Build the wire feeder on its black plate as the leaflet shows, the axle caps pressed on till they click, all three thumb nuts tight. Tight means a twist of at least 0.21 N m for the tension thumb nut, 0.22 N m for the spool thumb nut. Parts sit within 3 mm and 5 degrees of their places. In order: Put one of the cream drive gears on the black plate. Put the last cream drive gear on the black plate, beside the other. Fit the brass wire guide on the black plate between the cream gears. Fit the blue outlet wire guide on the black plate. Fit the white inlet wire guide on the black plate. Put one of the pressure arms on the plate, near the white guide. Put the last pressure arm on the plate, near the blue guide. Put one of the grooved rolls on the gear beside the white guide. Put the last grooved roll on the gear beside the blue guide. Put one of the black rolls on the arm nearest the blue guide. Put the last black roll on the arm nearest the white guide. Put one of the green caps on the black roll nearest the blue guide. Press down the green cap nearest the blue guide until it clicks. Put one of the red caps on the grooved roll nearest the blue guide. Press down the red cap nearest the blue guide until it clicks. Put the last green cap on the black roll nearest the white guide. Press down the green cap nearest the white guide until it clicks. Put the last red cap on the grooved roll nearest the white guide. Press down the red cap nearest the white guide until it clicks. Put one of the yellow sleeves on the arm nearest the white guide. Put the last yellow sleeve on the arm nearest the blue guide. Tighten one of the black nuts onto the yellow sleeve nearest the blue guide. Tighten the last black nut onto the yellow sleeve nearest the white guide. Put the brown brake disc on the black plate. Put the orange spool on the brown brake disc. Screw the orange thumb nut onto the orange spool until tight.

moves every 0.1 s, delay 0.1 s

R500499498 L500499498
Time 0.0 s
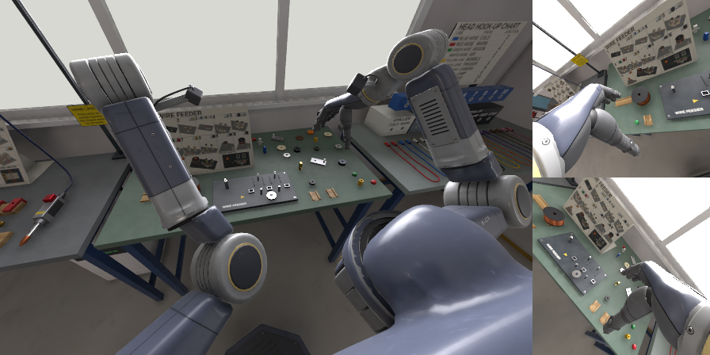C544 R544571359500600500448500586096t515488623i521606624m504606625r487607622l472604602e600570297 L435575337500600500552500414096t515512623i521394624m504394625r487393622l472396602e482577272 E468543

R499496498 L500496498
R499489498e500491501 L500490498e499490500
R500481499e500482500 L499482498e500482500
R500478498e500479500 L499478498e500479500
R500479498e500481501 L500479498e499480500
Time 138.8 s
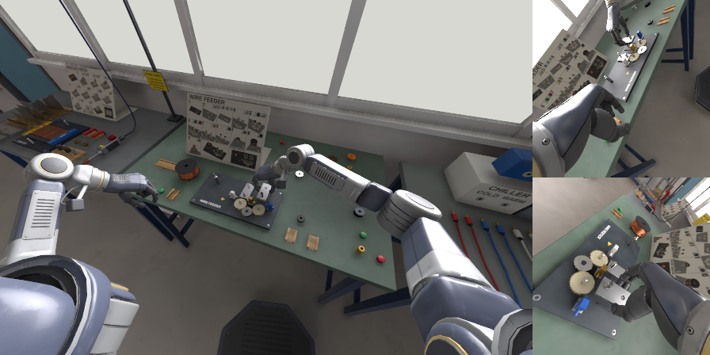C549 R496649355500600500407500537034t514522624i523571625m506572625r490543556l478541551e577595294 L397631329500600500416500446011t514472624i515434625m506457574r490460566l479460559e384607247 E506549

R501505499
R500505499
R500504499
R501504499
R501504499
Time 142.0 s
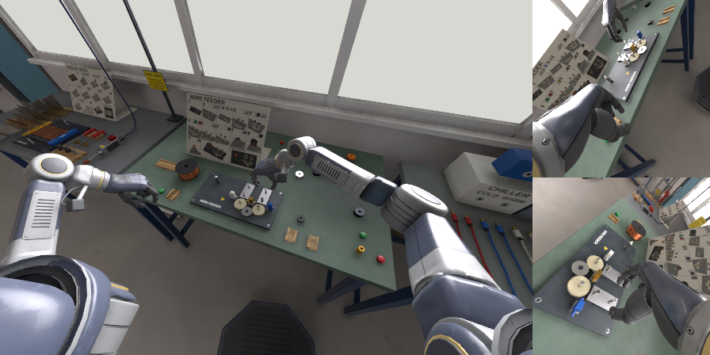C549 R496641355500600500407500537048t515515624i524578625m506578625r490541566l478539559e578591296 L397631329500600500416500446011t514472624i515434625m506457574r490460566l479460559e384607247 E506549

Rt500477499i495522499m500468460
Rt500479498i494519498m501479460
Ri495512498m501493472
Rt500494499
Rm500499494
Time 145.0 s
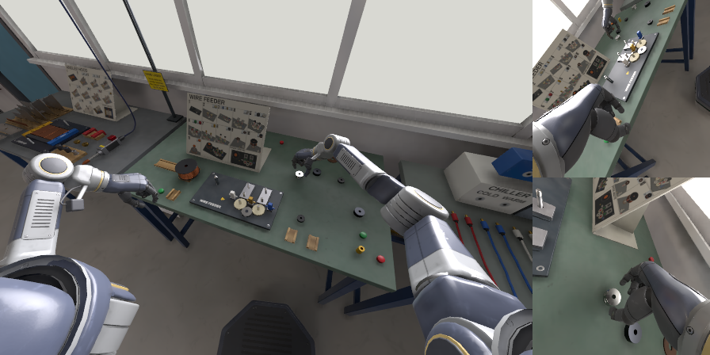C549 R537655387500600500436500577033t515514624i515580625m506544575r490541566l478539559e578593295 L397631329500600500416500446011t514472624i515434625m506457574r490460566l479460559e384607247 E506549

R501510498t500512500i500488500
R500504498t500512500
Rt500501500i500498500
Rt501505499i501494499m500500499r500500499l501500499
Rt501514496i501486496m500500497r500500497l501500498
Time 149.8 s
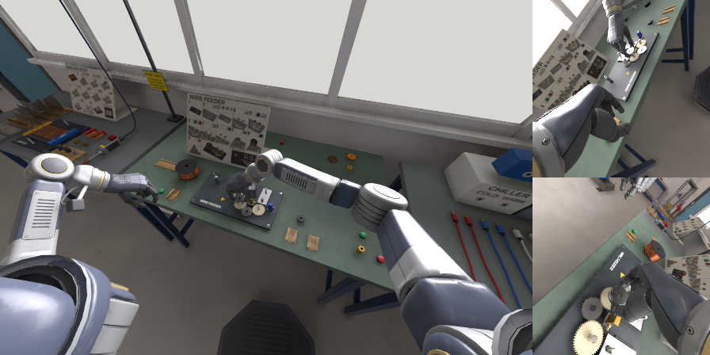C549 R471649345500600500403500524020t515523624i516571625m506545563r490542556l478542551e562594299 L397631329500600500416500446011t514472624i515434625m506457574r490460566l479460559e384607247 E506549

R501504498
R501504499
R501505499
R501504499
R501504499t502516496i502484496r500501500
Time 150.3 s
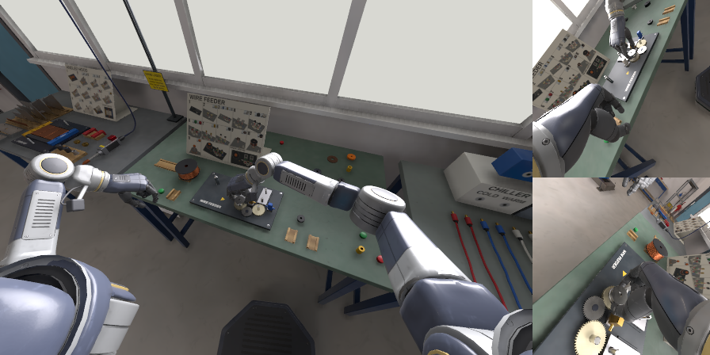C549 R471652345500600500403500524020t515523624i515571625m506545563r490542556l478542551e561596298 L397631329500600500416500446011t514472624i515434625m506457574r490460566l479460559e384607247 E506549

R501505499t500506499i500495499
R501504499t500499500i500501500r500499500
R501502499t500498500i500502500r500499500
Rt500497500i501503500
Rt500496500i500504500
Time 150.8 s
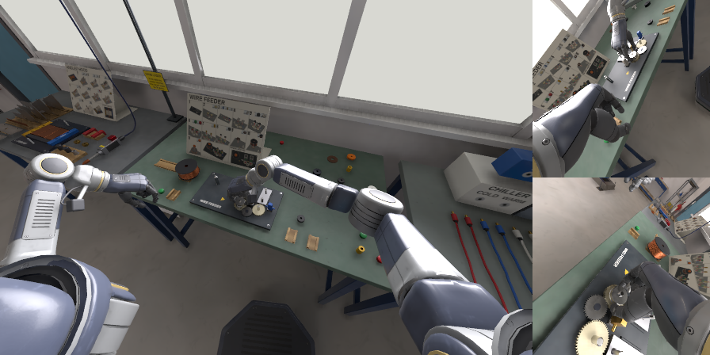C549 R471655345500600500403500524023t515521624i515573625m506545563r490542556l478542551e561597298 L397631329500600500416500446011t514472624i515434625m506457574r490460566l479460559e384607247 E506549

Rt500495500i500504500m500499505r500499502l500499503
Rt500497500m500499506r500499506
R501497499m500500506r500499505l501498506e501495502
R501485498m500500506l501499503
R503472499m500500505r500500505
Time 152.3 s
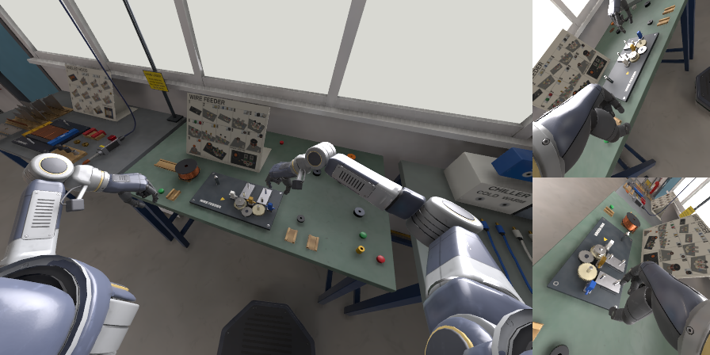C549 R508640350499600501411499546032t515514624i515579625m506544574r491540566l478539559e592593286 L397631329500600500416500446011t514472624i515434625m506457574r490460566l479460559e384607247 E506549

R553500506500509499500e521502479
R553500506500509500500e519501480
R553500507500510500500e517500481
R553500507500510500500e514499483
R553499507500509500500
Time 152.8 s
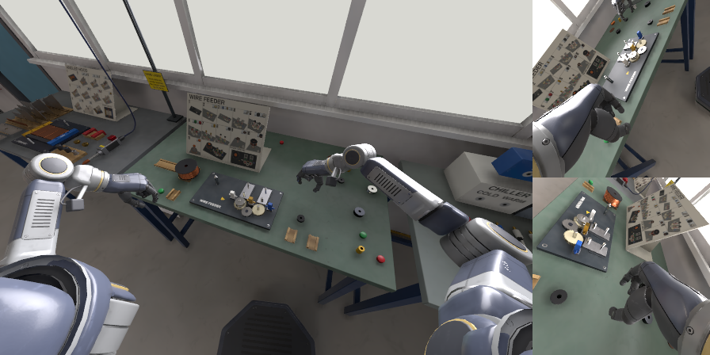C549 R541640354500600500422500563032t515514624i515579625m506544574r491540566l478539559e604593274 L397631329500600500416500446011t514472624i515434625m506457574r490460566l479460559e384607247 E506549

R553499506500509499500
R552500506500509499500
R552500507500509500500e508497490
R552500506500510500500e507495492
R553500506500510499500e506495494
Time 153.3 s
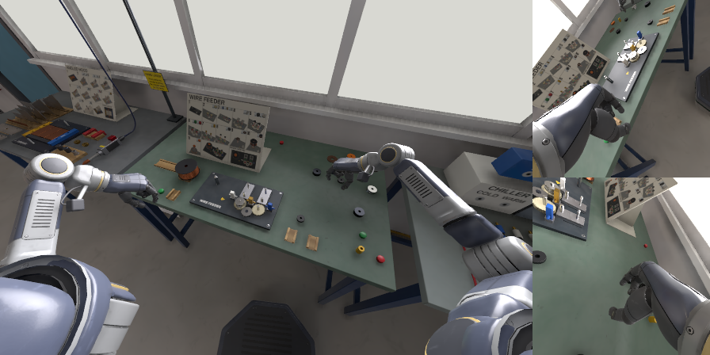C549 R567641358500600500433500574032t515514624i515579625m506544574r491540566l478539559e610593266 L397631329500600500416500446011t514472624i515434625m506457574r490460566l479460559e384607247 E506549

R553500506500509500500e504496497
R553500507500509500500e502495500
R552500507500510500500e501493503
R550502506500509499500
R543510505500508499500
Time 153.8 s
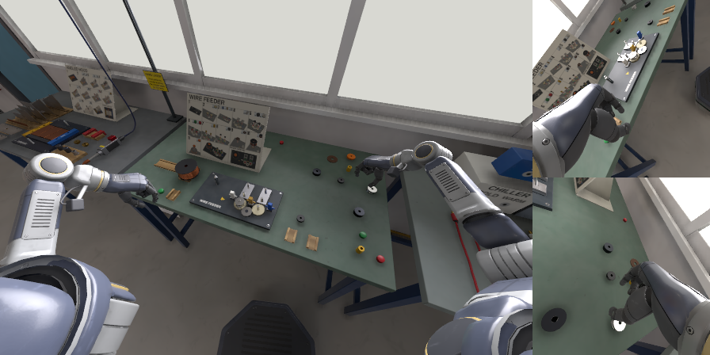C549 R600641362499600500450500587032t515514624i515579625m506544574r491540566l478539559e612590264 L397631329500600500416500446011t514472624i515434625m506457574r490460566l479460559e384607247 E506549

R532517504501506499500
R518519501501503500500
R506516500500501500500
R502508499
R500502499
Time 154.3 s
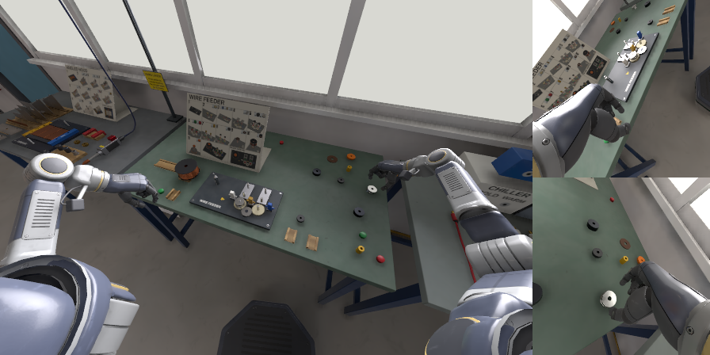C549 R614649364499600500458500591032t515514624i515579625m506544574r491540566l478539559e609592267 L397631329500600500416500446011t514472624i515434625m506457574r490460566l479460559e383607247 E506549

hold
hold
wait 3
R499499499
hold
hold
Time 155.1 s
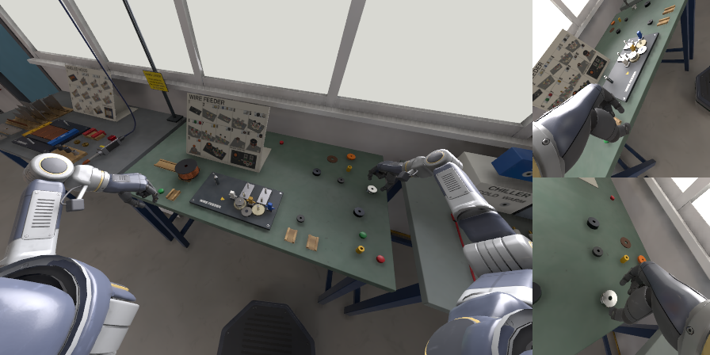C549 R614650364500600500458500591032t515514624i515579625m506544574r491540566l478539559e609592267 L397631329500600500416500446011t514472624i515434625m506457574r490460566l479460559e384607247 E506549

hold
R500510499
R500521498
R500522498
R500516499t500505500i500496500
R500510498t500513500i500488500
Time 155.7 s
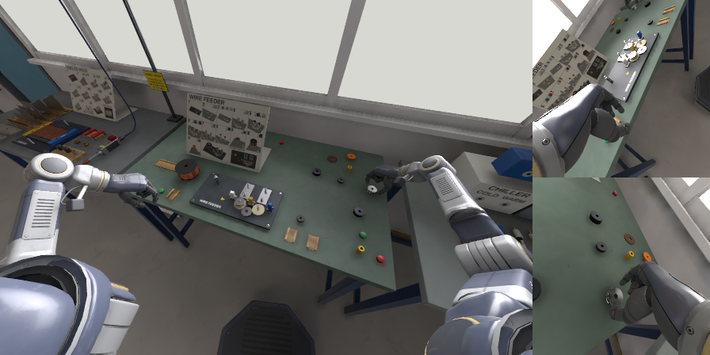C549 R614657364500600500458500591032t515514624i515579625m506544574r491540566l478539559e607595268 L397631329500600500416500446011t514472624i515434625m506457574r490460566l479460559e384607247 E506549

R500504498
Rt500501500i500498500
Rt501504499i501495499m500500499l501500499
Rt501513497i501486497m500500497r499500497l501500498
Rt502520494i502480494l501500497
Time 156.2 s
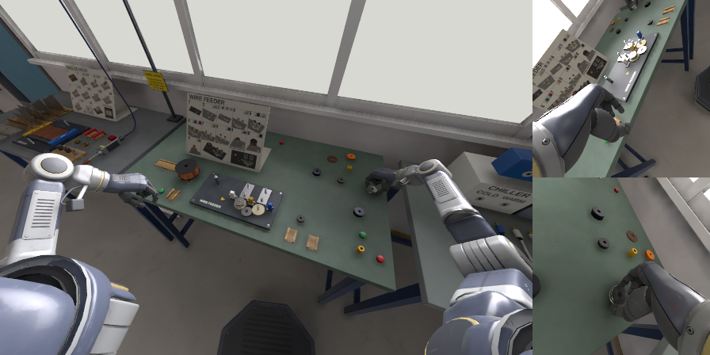C549 R614660364500600500458500591021t515522624i516572625m506544573r491540565l479539559e606597269 L397631329500600500416500446011t514472624i515434625m506457574r490460566l479460559e384607247 E506549

Rm500500497r500500497
Rt502522494i503479494m500500497r500500497l500500498
R500497499m500500497l500500498
R500486499m500500497r500500497l500500498e505492498
R499472499m500500497r500501497l501501498e510486496
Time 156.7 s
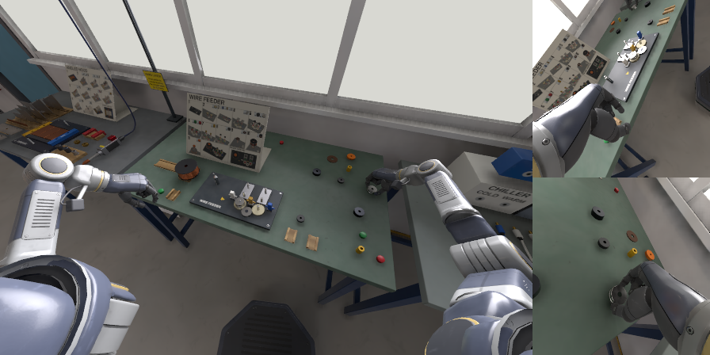C549 R614659364500600500458500591019t515524624i516570625m506544568r490540561l479540555e606597268 L397631329500600500416500446011t514472624i515434625m506457574r490460566l479460559e383607247 E506549

R493460497500499500500
R483456495500497500500m500500497r500501497l500501498
R469467492500494500500
R457481490500491500500
R451492489500490500500m500501498r499501499l500501499e502502495
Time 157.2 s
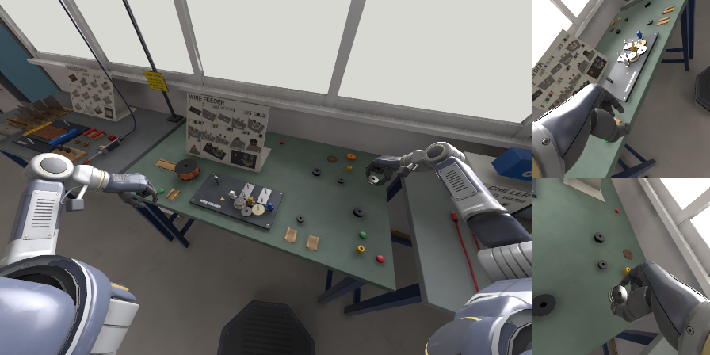C549 R604641362500600500452500588019t515524624i516570625m506544564r490541557l478541552e612590264 L397631329500600500416500446011t514472624i515434625m506457574r490460566l479460559e383607247 E506549

R450498488500489500500e500502498
R450499488500489501500e498504501
R450499488500490501500r500501499l500500499e496505503
R449500488500490501500e495505506
R449500488500489500500e494503509
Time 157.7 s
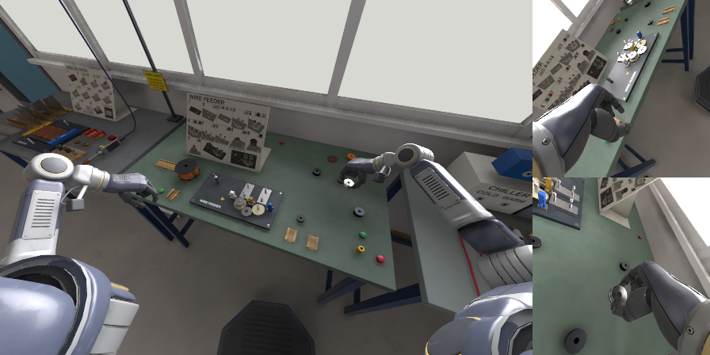C549 R576640356500600500435500576019t515524624i516570625m506545563r490542556l478542551e612593262 L397631329500600500416500446011t514472624i515434625m506457574r490460566l479460559e384607247 E506549

R450499488500489500500e493503511
R450499488500489501500e491502513
R450500488500490501500e490502515
R450500488500490500500e489501517
R450499488500489500500e487501519
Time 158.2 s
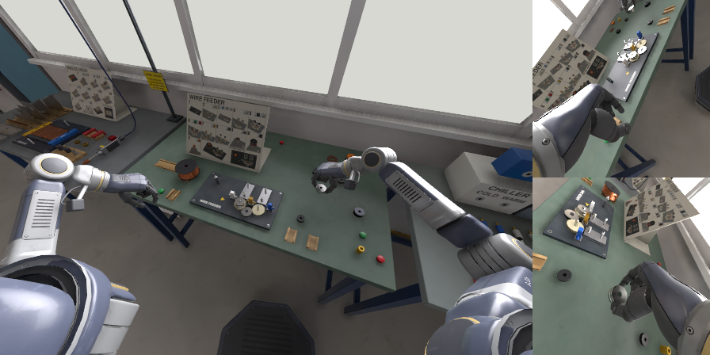C549 R550640351500600500422500563019t515524624i516570625m506545563r490543556l478542551e608594267 L397631329500600500416500446011t514472624i515434625m506457574r490460566l479460559e384607247 E506549

R450499488500489500500e484501520
R450500488500490500500e482501521
R450500488500490501500e481500522
R450499488500490501500e479498523
R450499488501490500500e476498523
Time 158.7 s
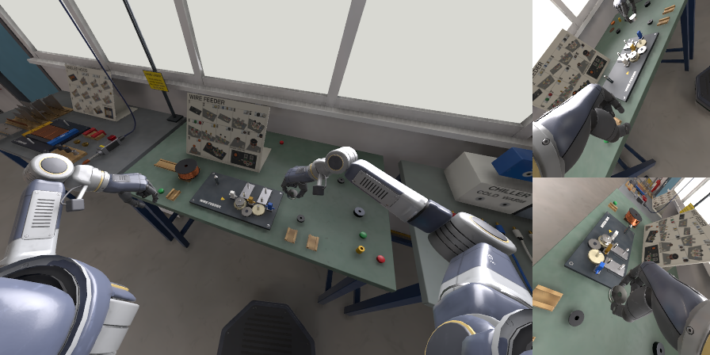C549 R519640344500600500410500544019t515524624i516570625m506545563r490543556l478542551e599594279 L397631329500600500416500446011t514472624i515434625m506457574r490460566l479460559e384607247 E506549

R451499488501489500500e473499522
R452501489500489501500e471500521
R458505490500491501500e472503517
R466510491500493500500e476504512
R480513494e484505506
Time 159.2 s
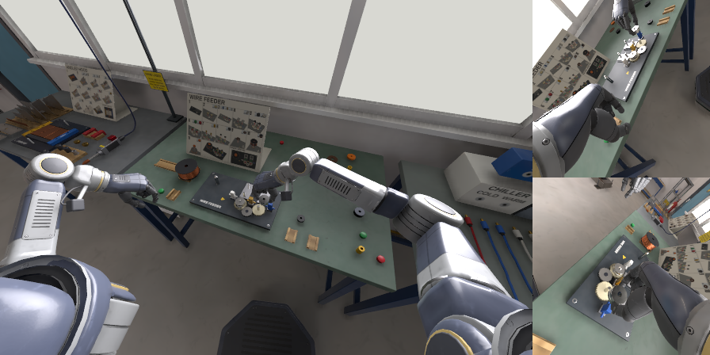C549 R493642339500600500403500526019t515524624i516570625m506545563r490543556l478542551e585594291 L397631329500600500416500446011t514472624i515434625m506457574r490460566l479460559e384607247 E506549

R493513497500499501500e493507500
R499507498501499501500e498505499
Re499501500
R501499499
hold
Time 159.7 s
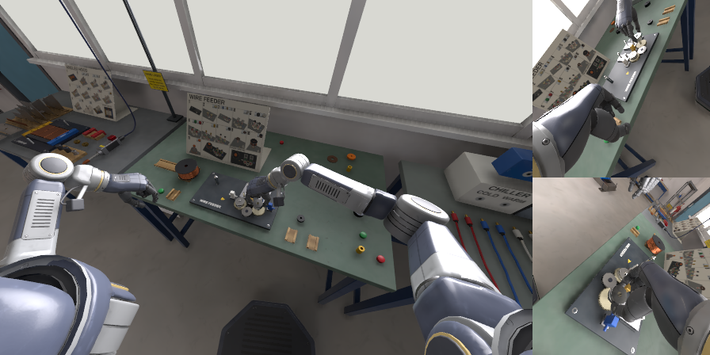C549 R489647338500600501403500523019t515524624i516571625m506545563r490543556l478542551e580596292 L397631329500600500416500446011t514472624i515434625m506457574r490460566l479460559e384607247 E506549

hold
R501500499
R502501499
R502502499
R501503499
R500504499
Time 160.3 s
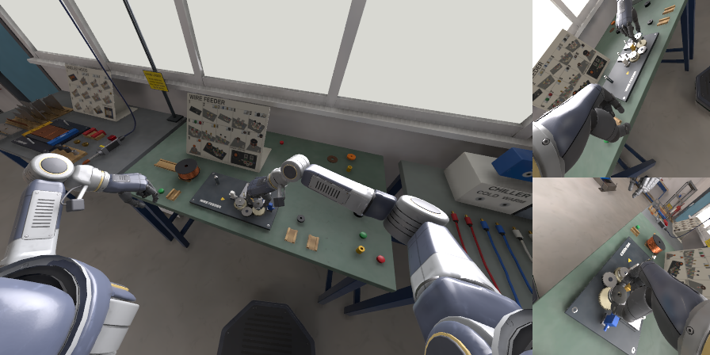C549 R489648338500600501403500523019t515524624i516571625m506545563r490543556l478542551e580596292 L397631329500600500416500446011t514472624i515434625m506457574r490460566l479460559e384607247 E506549

R500505499
R501505499
R501504499
R501504499
R501504498
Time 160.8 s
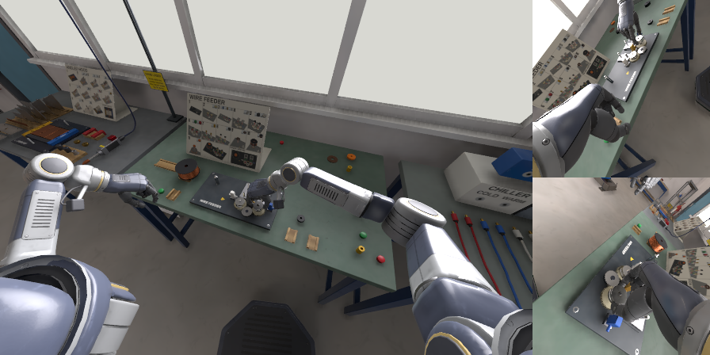C549 R489651338500600501403500523019t515524624i516571625m506545563r490543556l478542551e580598291 L397631329500600500416500446011t514472624i515434625m506457574r490460566l479460559e384607247 E506549

R501505498
R501505499t501516496i502484496
R501504499t500505499i500494499
R501504499t500499500i500501500
Rt500498500i500502500
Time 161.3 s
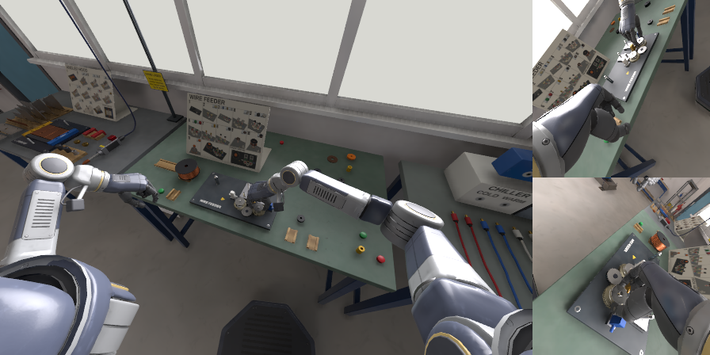C549 R489654338500600501403500523020t515523624i516571625m506545563r490543556l478542551e579600290 L397631329500600500416500446011t514472624i515434625m506457574r490460566l479460559e384607247 E506549

Rt500497500i500503500
Rt500496500i500504500
Rt500495500i500504500m500499505r500500503l501498504
Rm500499506r500499503l500499503
Rm500500507r500498507l501498506
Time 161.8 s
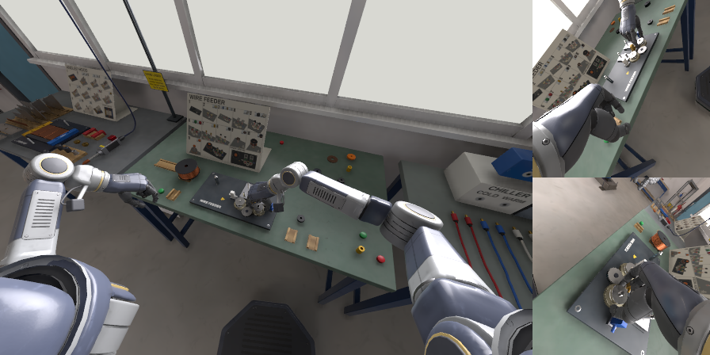C549 R489655338500600501403500523027t515518624i516576625m506545564r490542556l478541551e579600290 L397631329500600500416500446011t514472624i515434625m506457574r490460566l479460559e384607247 E506549

Ri499501500m500500506r500499503
Rm500500505r500500502l500500503
Ri500501500r500500502l500500502
Rm500500502r500500503
Rr500500502
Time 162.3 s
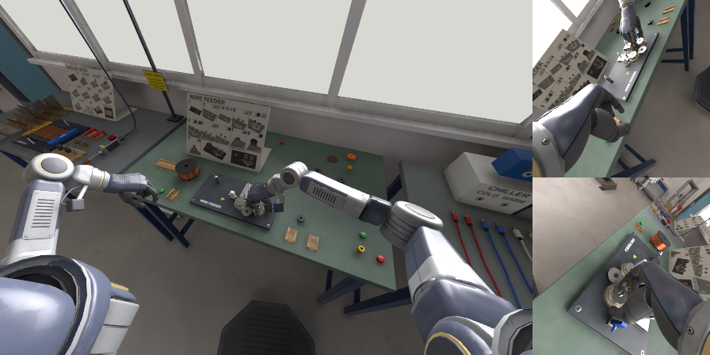C549 R489655338500600501403500523029t515516624i515577625m506544573r490541562l478540557e579600290 L397631329500600500416500446011t514472624i515434625m506457574r490460566l479460559e384607247 E506549

Rr500500502l501500501
R501492498l501500501
R501480498e503489505
R507470499500502500500r500499501e509485504
R517466499500505500500e517485499
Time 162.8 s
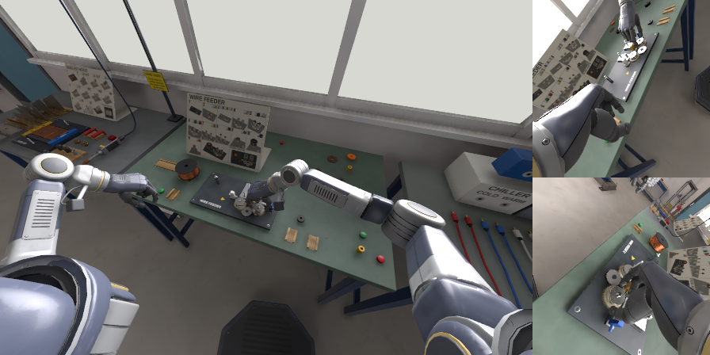C549 R489651338500600501403500523029t515516624i515577625m506544574r490541565l479539559e580598291 L397631329500600500416500446011t514472624i515434625m506457574r490460566l479460559e384607247 E506549

R530472499500510500500t500498500i500502500e525490491
R543487498499514500500e532498480
R550498498499516500500e534502473
R551501498500516500500e531504470
R550500498500516500500e529504468
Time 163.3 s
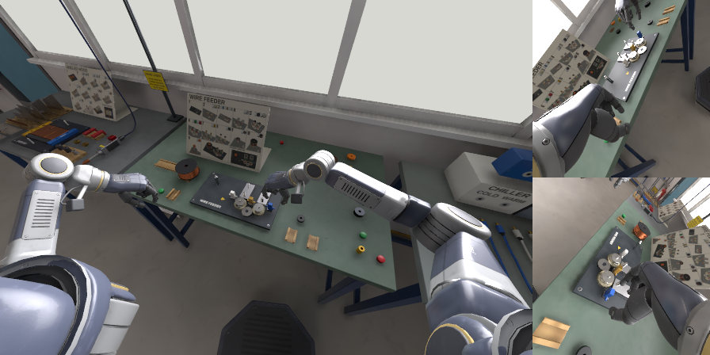C549 R508640337500600500410500543032t515515624i515579625m506544574r490540566l479539559e595594283 L397631329500600500416500446011t514472624i515434625m506457574r490460566l479460559e384607247 E506549

R550500498500516500500e525503468
R550500499500517500500e523502467
R550500499499517500500e519501469
R550500498499516500500e517501468
R550500498500516499500e514502468
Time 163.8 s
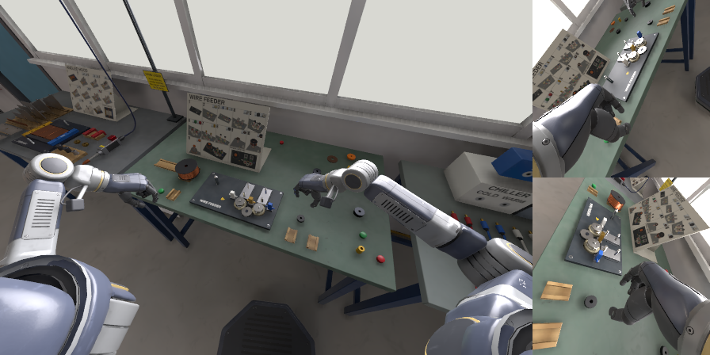C549 R535640337499600500428499570032t515515624i515579625m506544574r490540566l479539559e609596264 L397631329500600500416500446011t514472624i515434625m506457574r490460566l479460559e384607247 E506549

R551500499500516499500e511501470
R551500499500516500500e509500472
R550500499500517500500e508500473
R550500498500517500500e506499476
R550501498500516499500
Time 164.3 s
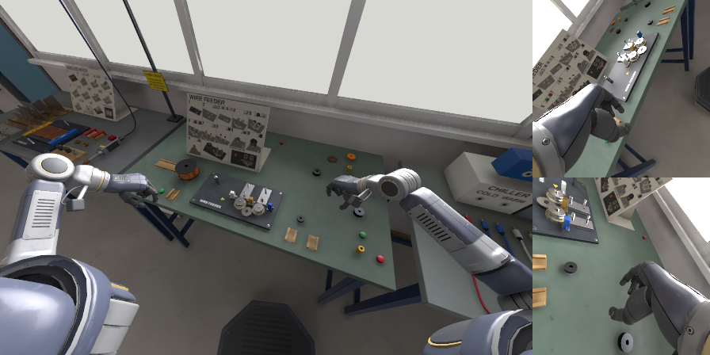C549 R561641337499600501451499587032t515515624i515579625m506544574r490540566l479539559e615597246 L397631329500600500416500446011t514472624i515434625m506457574r490460566l479460559e384607247 E506549

R550502499500516499500
R544507499499515500500
R534515499499511500500
R522519499500507500500e498506492
R510517499e498505496
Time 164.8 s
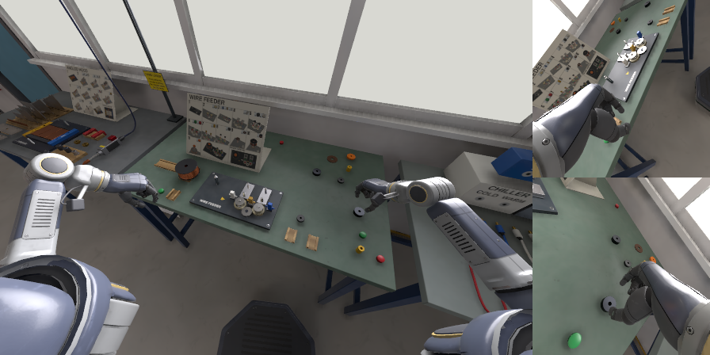C549 R587643336500600500479500598032t515515624i515579625m506544574r490540566l479539559e616599236 L397631329500600500416500446011t514472624i515434625m506457574r490460566l479460559e384607248 E506549

R503511499500501499500e498504497
R500505499
hold
hold
hold
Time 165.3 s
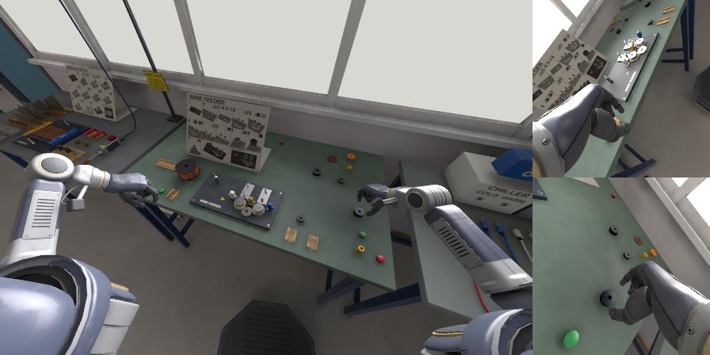C549 R591650336500600500483500599032t515515624i515579625m506544574r490540566l479539559e615600235 L397631329500600500416500446011t514472624i515434625m506457574r490460566l479460559e384607247 E506549

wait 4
R499510499
R499521499
R499522499501500501500
R499517499t500505500i500496500
R500510499t500512500i500488500
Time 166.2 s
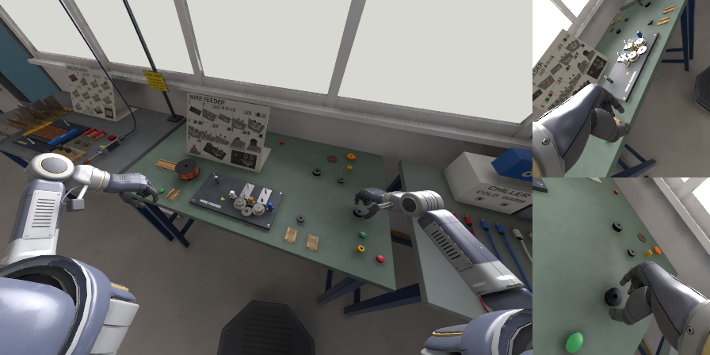C549 R590657336499600500483500599032t515515624i515579625m506544574r490540566l479539559e613604234 L397631329500600500416500446011t514472624i515434625m506457574r490460566l479460559e384607247 E506549

R500504499t500512500
Rt500501500i500498500
Rt500504499i500496499m500500499r500500499
Rt501512497i502488497m500500497r500500497l500500498
Rt502520495i503481495
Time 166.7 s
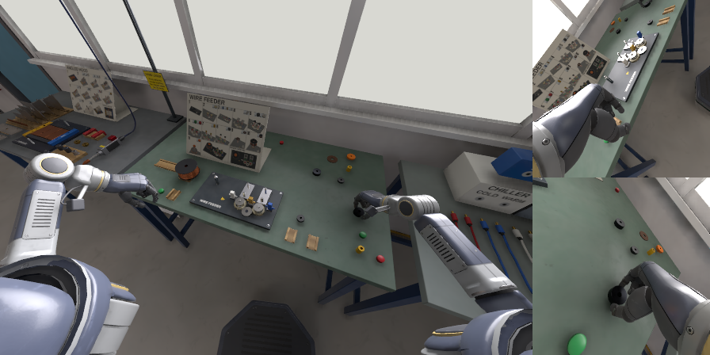C549 R590660336499600500483500599021t515522624i515571625m506544574r490540565l479539559e612605234 L397631329500600500416500446011t514472624i515434625m506457574r490460566l479460559e384607248 E506549

Ri502482495m500500497r500500497l501500497
Rt502521495i502480494m500500497r500500497
R500497499m500500497l501501498
R500485499m500500497r500500497l500500498
R498471500m500500497l500500498e509486503
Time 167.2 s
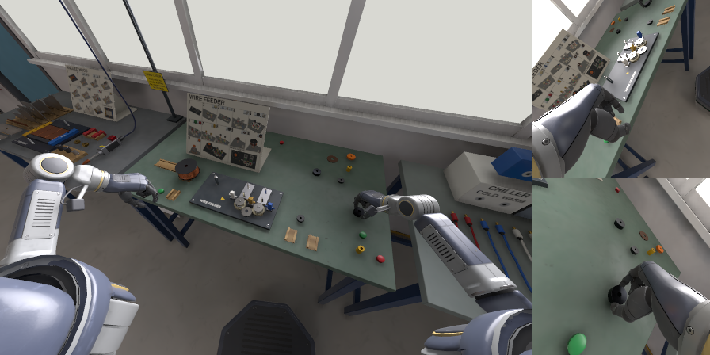C549 R590660336499600500483500599019t515523624i516570625m506544569r490540561l479539556e612605234 L397631329500600500416500446011t514472624i515434625m506457574r490460566l479460559e384607248 E506549

R491459500500497500500m500500497r500501497l500500498e511481507
R480456501500493500500e510480513
R466468503500488500500m500500497r500501498l500501498e506485519
R453484504500484500500e501492525
R448494505500482500500e497497529
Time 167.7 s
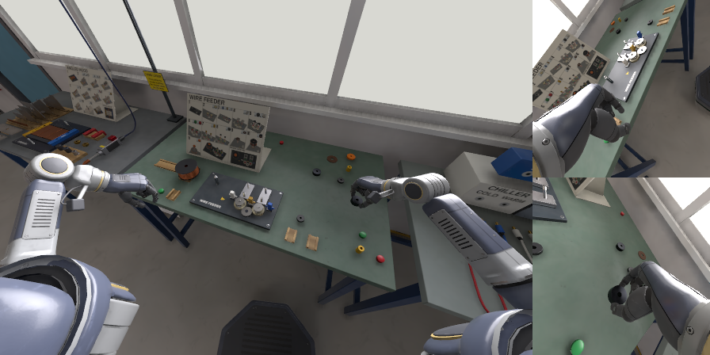C549 R579641338499600500470499595019t515524624i516570625m506544564r490541558l479540552e616597239 L397631329500600500416500446011t514472624i515434625m506457574r490460566l479460559e384607248 E506549

R447498505500482500500m500501499r499501499l500501499e494498531
R447499505500482500500e491499533
R447500504500482500500e488499535
R447500504501482500500r500502499e486498536
R447499505501481500500e483498537
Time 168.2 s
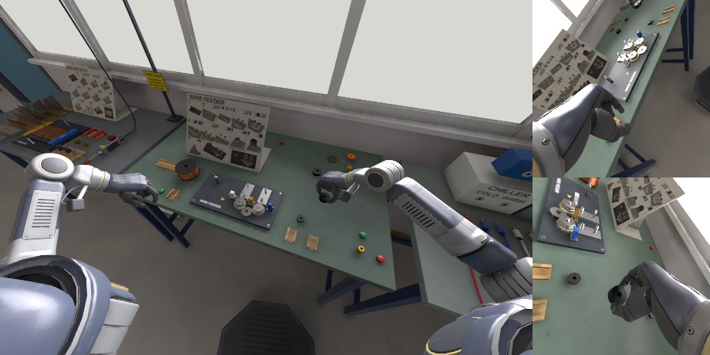C549 R549640341500600500439500579019t515524624i516570625m506545563r490542556l478541551e613596257 L397631329500600500416500446011t514472624i515434625m506457574r490460566l479460559e384607247 E506549

R447499505500482501500e479498538
R447499505500482501500e476498537
R447500504501482500500e473497536
R447500504501482500500e468498535
R448499505500482500500e464497534
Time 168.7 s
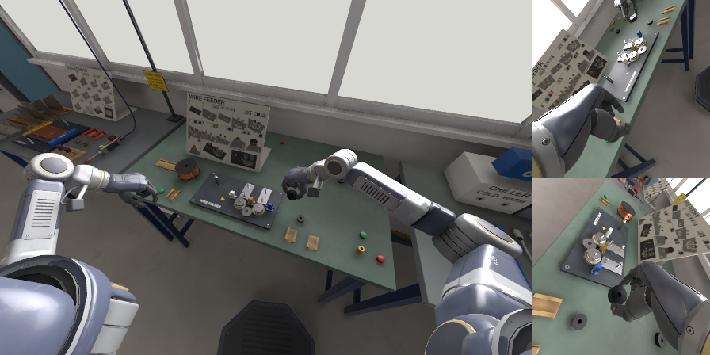C549 R522640344500600500417500555019t515524624i516570625m506545563r490543556l478541551e601594278 L397631329500600500416500446011t514472624i515434625m506457574r490460566l479460559e384607247 E506549

R449501504500482501500e462496532
R454505504501484501500
R463509503501487500500
R478513501501492501500
R491513499501497501500
